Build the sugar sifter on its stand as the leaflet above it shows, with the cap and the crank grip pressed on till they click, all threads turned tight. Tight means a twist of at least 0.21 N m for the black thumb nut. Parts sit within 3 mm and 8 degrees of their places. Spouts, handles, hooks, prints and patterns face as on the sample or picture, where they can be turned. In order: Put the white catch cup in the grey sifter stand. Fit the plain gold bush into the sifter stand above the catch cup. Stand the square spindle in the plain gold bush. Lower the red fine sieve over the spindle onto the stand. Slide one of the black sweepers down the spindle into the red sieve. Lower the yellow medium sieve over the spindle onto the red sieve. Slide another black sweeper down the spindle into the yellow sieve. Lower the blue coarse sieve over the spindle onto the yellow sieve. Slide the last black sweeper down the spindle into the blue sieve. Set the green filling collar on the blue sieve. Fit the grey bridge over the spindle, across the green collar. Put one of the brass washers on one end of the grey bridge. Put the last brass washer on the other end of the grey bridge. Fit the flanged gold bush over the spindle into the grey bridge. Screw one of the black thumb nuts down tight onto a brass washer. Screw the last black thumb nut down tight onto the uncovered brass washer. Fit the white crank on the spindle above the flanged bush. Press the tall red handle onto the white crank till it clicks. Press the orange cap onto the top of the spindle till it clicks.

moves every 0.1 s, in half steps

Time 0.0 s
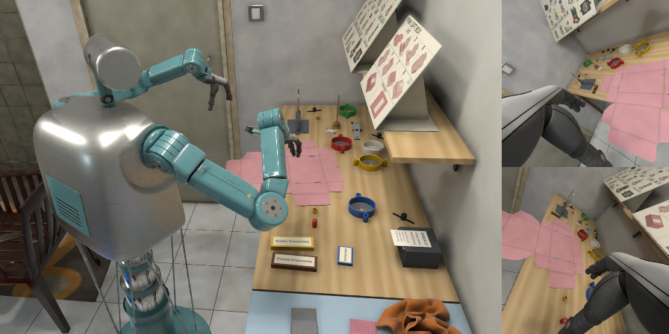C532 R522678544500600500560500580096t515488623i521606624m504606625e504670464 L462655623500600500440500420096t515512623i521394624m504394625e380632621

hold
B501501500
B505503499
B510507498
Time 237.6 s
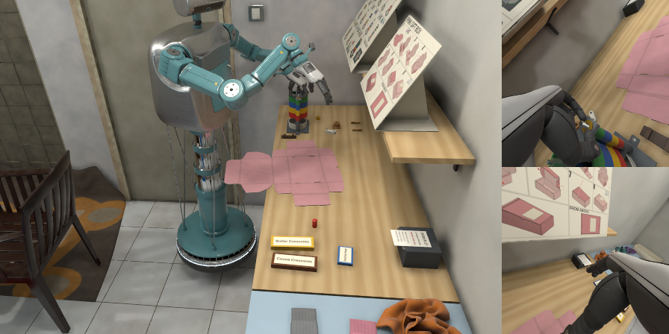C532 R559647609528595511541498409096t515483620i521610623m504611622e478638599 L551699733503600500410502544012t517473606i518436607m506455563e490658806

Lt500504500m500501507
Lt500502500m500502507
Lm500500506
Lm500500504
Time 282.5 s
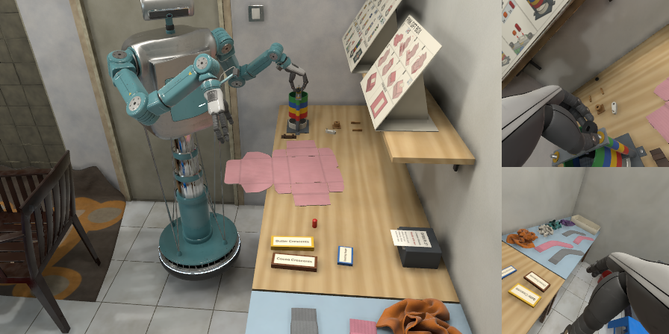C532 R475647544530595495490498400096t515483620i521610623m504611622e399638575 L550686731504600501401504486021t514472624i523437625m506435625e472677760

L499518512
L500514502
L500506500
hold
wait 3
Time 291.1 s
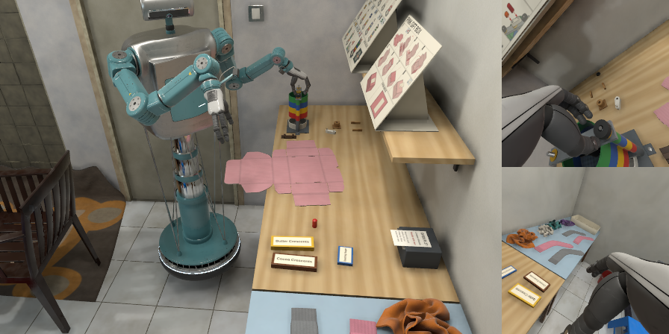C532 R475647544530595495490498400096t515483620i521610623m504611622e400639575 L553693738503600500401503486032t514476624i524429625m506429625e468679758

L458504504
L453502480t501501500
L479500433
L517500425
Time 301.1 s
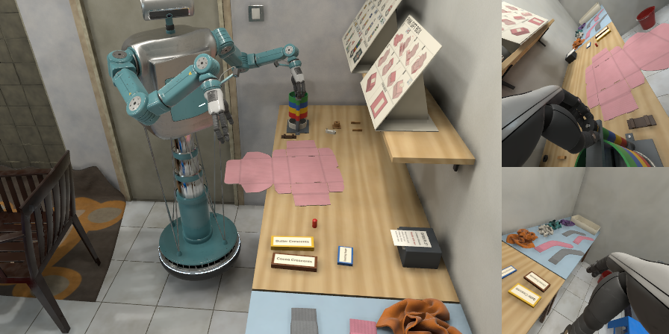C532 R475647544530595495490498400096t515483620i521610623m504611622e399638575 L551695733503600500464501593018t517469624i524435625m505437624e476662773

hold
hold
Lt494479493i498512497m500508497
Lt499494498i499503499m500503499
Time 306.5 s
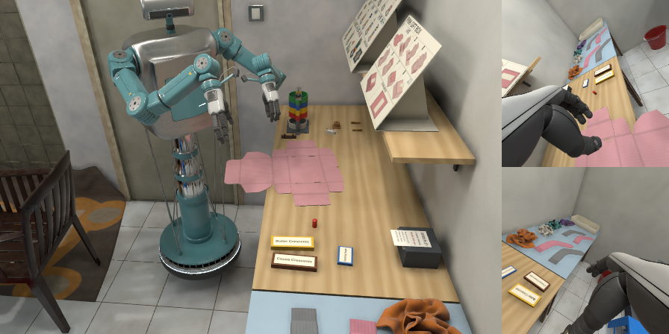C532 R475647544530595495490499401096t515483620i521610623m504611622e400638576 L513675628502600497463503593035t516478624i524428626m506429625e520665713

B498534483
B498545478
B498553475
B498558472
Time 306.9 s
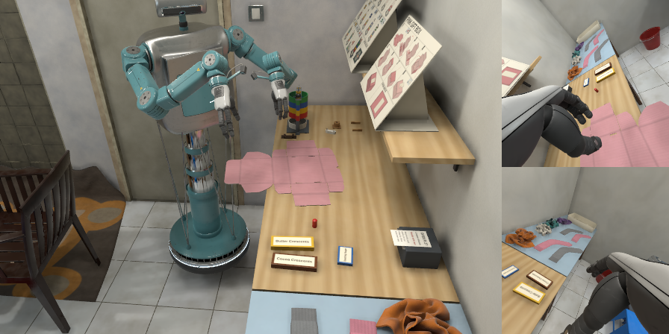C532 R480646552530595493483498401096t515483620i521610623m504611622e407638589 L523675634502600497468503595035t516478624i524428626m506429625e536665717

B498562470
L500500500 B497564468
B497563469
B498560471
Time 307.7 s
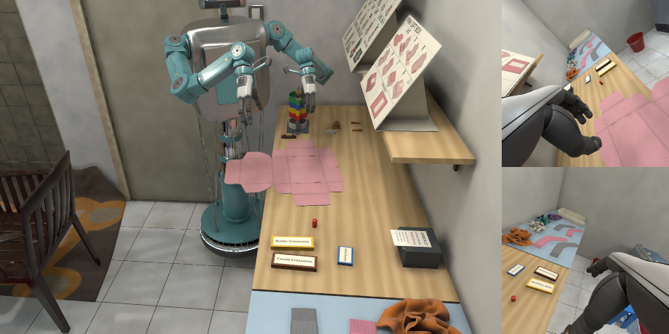C532 R497646572528595488467498406096t515483620i521610623m504611622e431638620 L553675645501600497485504599035t516478624i524428626m506429625e579665725

B499516492
hold
hold
hold
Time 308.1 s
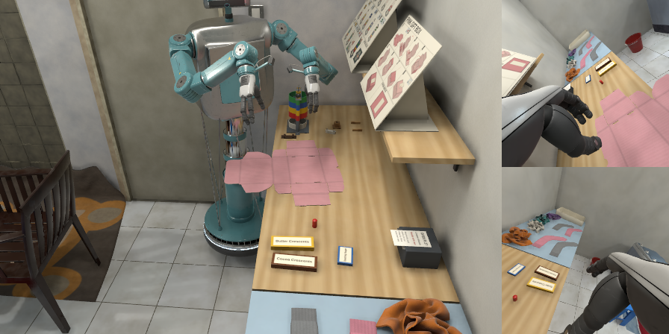C532 R498647573528595488466498406096t515483620i521610623m504611622e433638622 L555675645501600497486503599035t516478624i524428626m506429625e583665725

hold
hold
hold
hold
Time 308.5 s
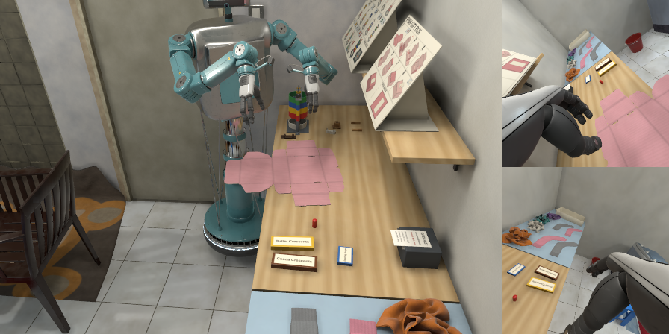C532 R498647573528595488466498406096t515483620i521610623m504611622e433638622 L555675645501600497486503599035t516478624i524428626m506429625e582665725

hold
hold
L510506508500494500500
L519514521500486500500
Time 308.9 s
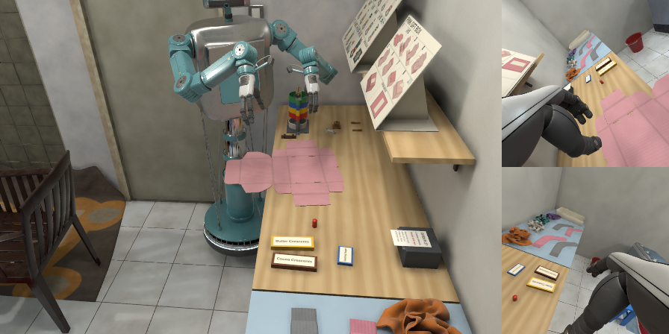C532 R498647573528595488466498406096t515483620i521610623m504611622e433638622 L556675646501600497485503599035t516478624i524428626m506429625e583665726

L536524538500476500500
L550532550500468500500
L559538559500462500500
L561540563500460500500
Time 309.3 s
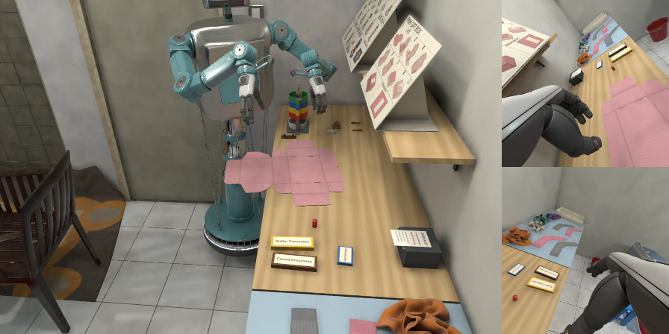C532 R498647573528595488466498406096t515483620i521610623m504611622e433638622 L565682656501600497464504593035t516478624i524428626m506429625e584666740

L561540563500460500500
L561540561500460500500
L561540561502458498500
L561540561502458498500
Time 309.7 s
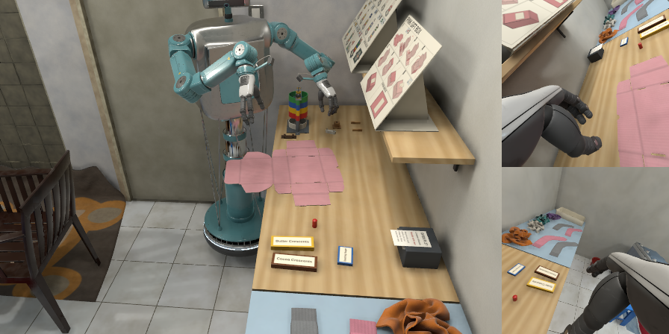C532 R498647573528595488466498406096t515483620i521610623m504611622e433638622 L578690669502600497438504579035t516478624i524428626m506429625e584663757

L561540563500460500500
L561542563500460500500
L561542561500460498500
L561540561502460498500
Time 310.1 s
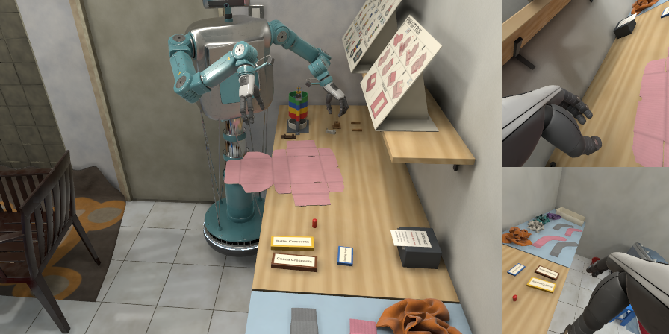C532 R498646573528595488466498406096t515483620i521610623m504611622e433638622 L591699682503600498418504557035t516478624i524428626m506429625e581661770

L561540561502458500500
L561540563500458500500
L561540563500460500500e477504531
L561540561502460498500e479506523
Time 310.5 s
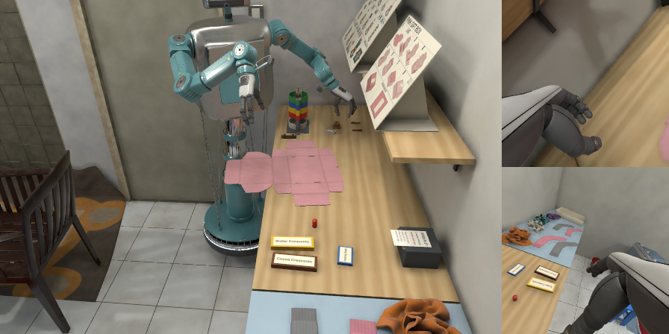C532 R498647573528595488466498406096t515483620i521610623m504611622e433638622 L603707695503600499405503531035t516478624i524428626m506429625e575662777

L561540559502460498500e479510515
L559542559500460500500e479514511
L562542555500460500500e482518501
L564542549500458498500e488520489
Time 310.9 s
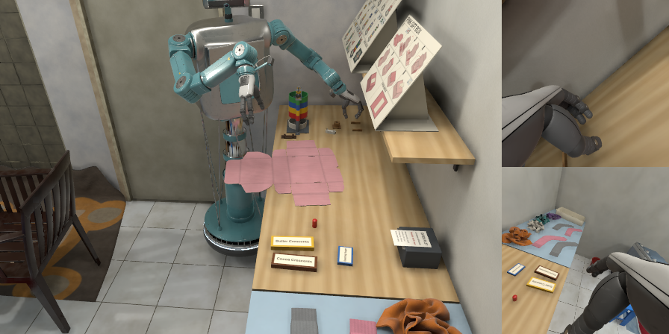C532 R498647573528595488466498406096t515483620i521610623m504611622e433639622 L616716708503600500400503502035t516478624i524428626m506429625e571665780

L566544543500458498500
L566544539500460500500
L566544537500460500500
L568544535502460498500
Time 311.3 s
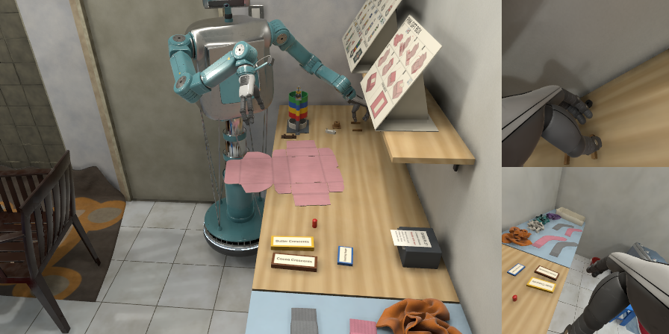C532 R498647573528595488466498406096t515483620i521610623m504611622e433638622 L630725717503600501404503472035t516478624i524428626m506429625e570669774

L575538531502462498500
L583528528500464500500
L593514522500466498500e537494436
L597504516500470498500
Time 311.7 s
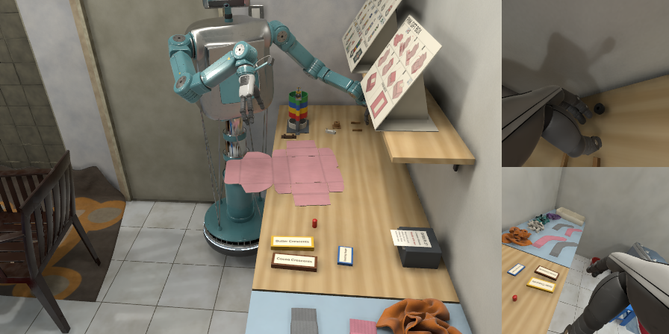C532 R498647573528595488466498406096t515483620i521610623m504611622e433638622 L647732723502600502415503448035t516478624i524428626m506429625e575671762

L582498510500478498500
L554496506500486500500
L528496503500494498500
hold
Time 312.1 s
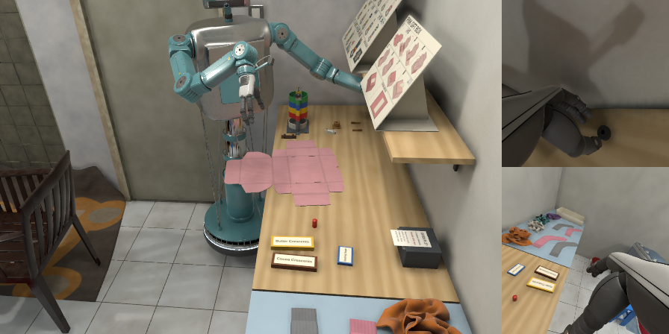C532 R498647573528595488466498406096t515483620i521610623m504611622e433638622 L659731725502600502422503438035t516478624i524428626m506429625e581668752

hold
hold
L502518500
L506536502
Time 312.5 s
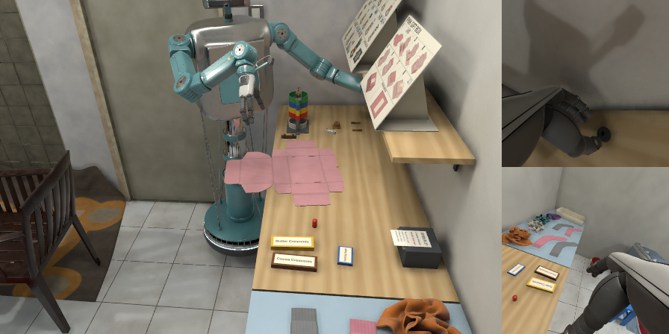C532 R498646573528595488466498406096t515483620i521610623m504611622e433638622 L660732725503600502421503438035t516478624i524428626m506429625e581669751

L506548502
L504550502
L500542502
L500528502
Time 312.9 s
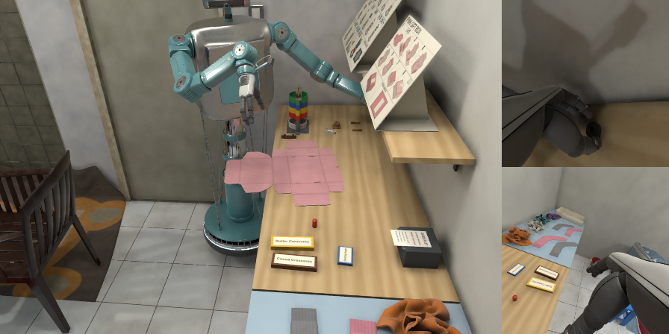C532 R498647573528595488466498406096t515483620i521610623m504611622e433638622 L660742725502600502421503438035t516478624i524428626m506429625e580670745

L500516500
hold
hold
hold
Lt500494500i500506500m500504501
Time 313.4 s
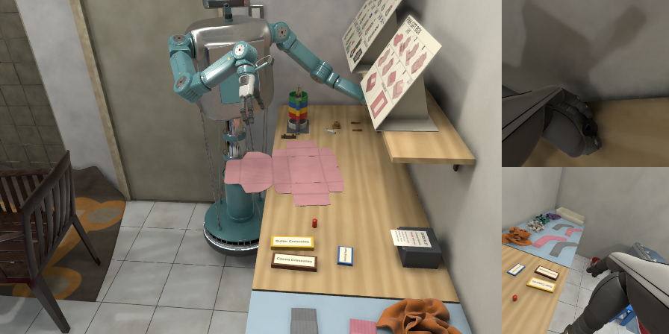C532 R498647573528595488466498406096t515483620i521610623m504611622e433638622 L660744725503600502421503438035t516478624i524428626m506429625e580670744

hold
Li500506500m500505500
Lt500496500i500506500m500506500
Lt499496500i500506500m501506500
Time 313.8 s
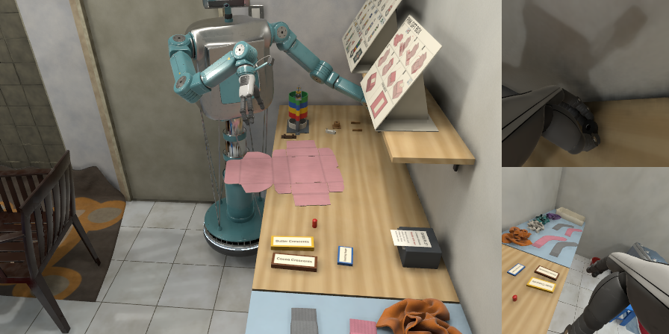C532 R498647573528595488466498406096t515483620i521610623m504611622e433638622 L660744725503600502421503438023t516473624i524435626m506434626e580670744

Lt499500500i499502500m500501500
Lt500494498i499503498m500501498
Lt501488497i499504498m500503498
Lt502485496i499506498m500505498
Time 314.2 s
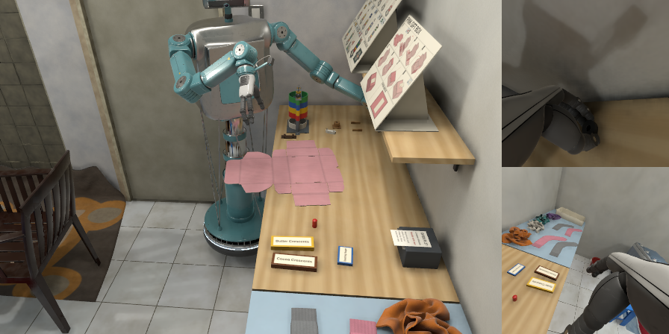C532 R498647573528595488466498406096t515483620i521610623m504611622e433638622 L660744725503600502421503438021t515472624i524437625m506435625e580670744

Lt502487496
Li499507498m500507498
Lt501488497i499508498
hold
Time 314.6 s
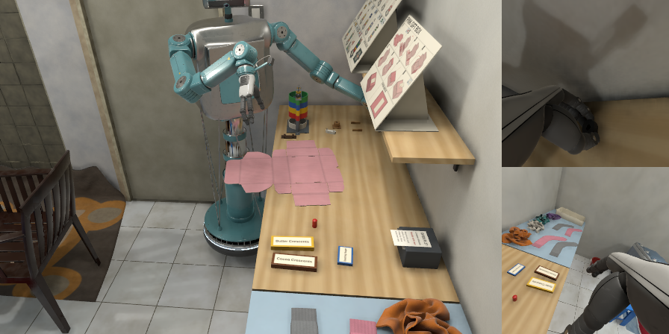C532 R498647573528595488466498406096t515483620i521610623m504611622e433638622 L660744725503600502421503438020t516471624i524437625m507435625e580670744

hold
L500486502
L498472506
L493458520
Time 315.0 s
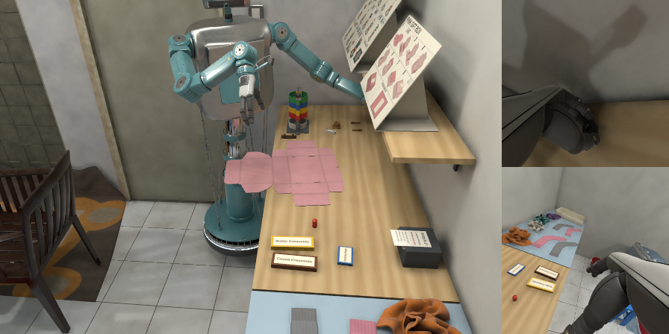C532 R498647573528595488466498406096t515483620i521610623m504611622e433638622 L660741726503600502421504438020t516472624i524437625m507436625e580670747

L484452537
L475452559
L467460577
L464466584e475478601
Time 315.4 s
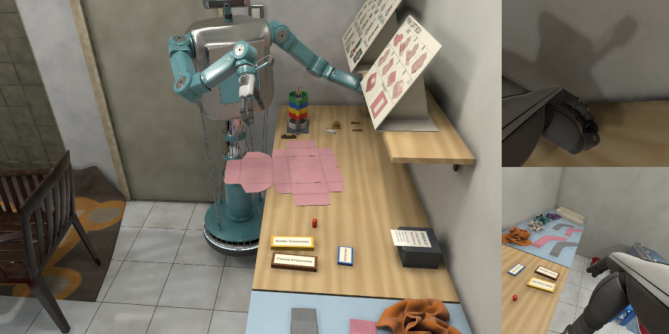C532 R498647573528595488466498406096t515483620i521610623m504611622e433638622 L655732737503600502421504438020t516472624i524437625m507436625e577668765

L464468586e472474595
L464470584e466476585
L466472579e463480572
L473478561502498500500e470484551
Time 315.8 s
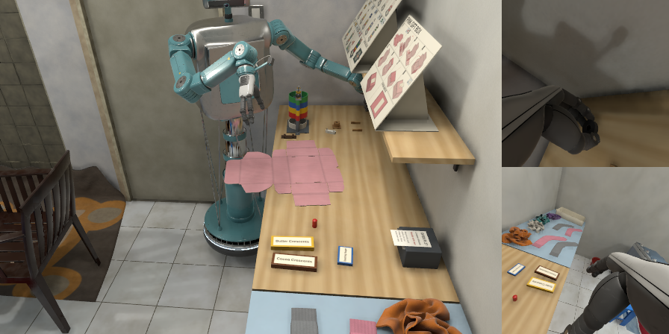C532 R498647573528595488466498406096t515483620i521610623m504611622e433638622 L648725754503600502421504438020t516472624i524437625m507436625e570663783

L482486539
L493494520
hold
hold
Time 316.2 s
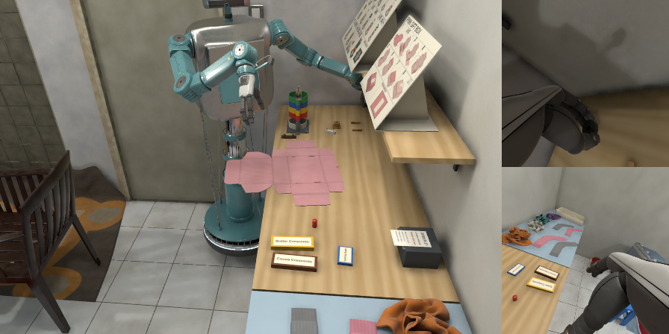C532 R498647573528595488466498406096t515483620i521610623m504611622e433638622 L645723760503600502422504438020t516472624i524437625m507436625e567662787

hold
hold
B500497500
B501487500
B503474499
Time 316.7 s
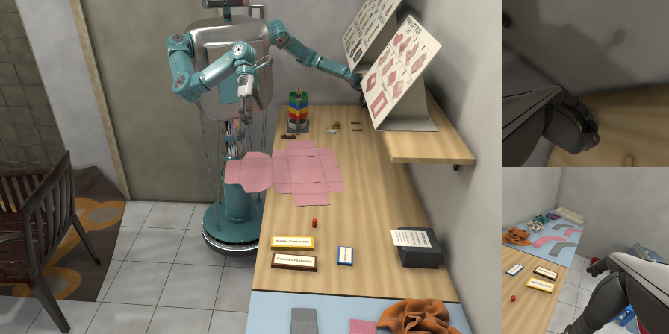C532 R496646572528595488466498406096t515483620i521610623m504611622e431638621 L643724758503600502422504438020t516472624i524437625m507436625e565662786

B504461499
B504451499
B505444499
B505440499
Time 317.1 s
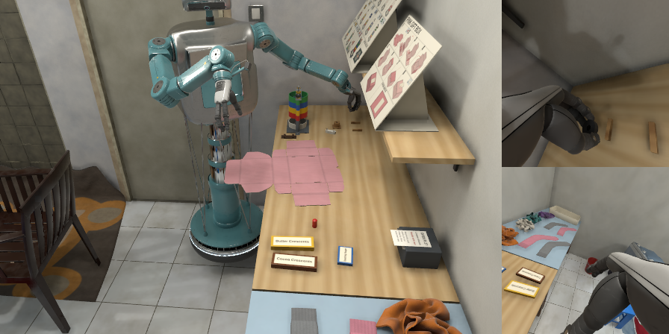C532 R475646560528595488465498406096t515483620i521610623m504611622e413638611 L623723746503600503422504438020t516472624i524437625m507436625e547662776

B505440499
B505443499
B505449499
B504458499
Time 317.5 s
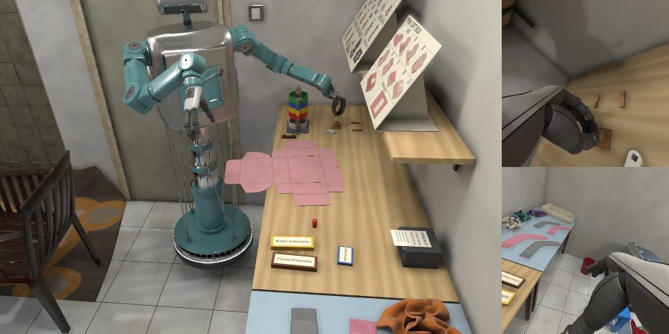C532 R452647548528595488465498406096t515483620i521610623m504611622e390638599 L601723734503600503421504438020t516472624i524437625m507436625e525662763

B503470499
B502483500
hold
hold
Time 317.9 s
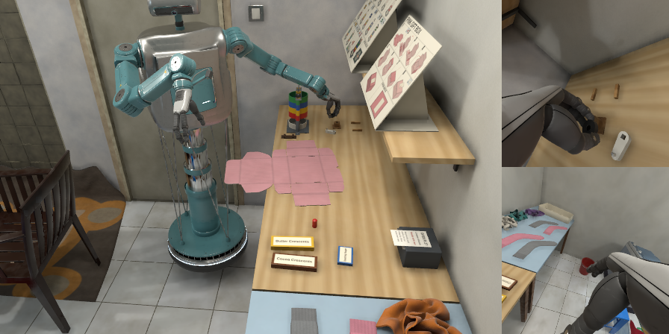C532 R447647545528595488465498406096t515483620i521610623m504611622e382638595 L596723731503600503421504438020t516472624i524437625m507436625e517662758

Lt502486496i499506498
hold
hold
hold
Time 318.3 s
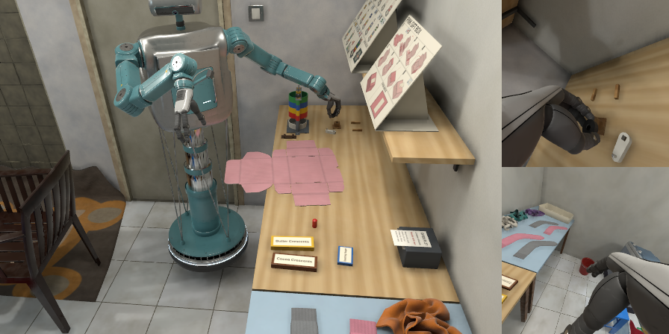C532 R447647545528595488465498406096t515483620i521610623m504611622e383638595 L596723731503600503421504438020t517471624i525437625m507436625e518662759

hold
L500484500
L500462500500502500500
L502430500500506500500
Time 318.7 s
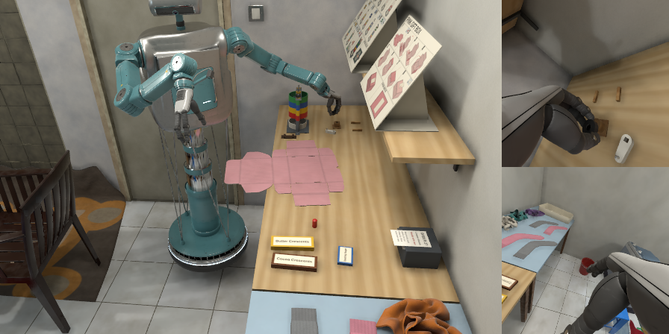C532 R447647545528595488465498406096t515483620i521610623m504611622e382638595 L596718731503600503421504439020t517471624i525437625m507436625e518661760

L504406502500508500500
L504390502500508500500e509462522
L502384500500506500500e513462519
L502382500500508502500e515464513
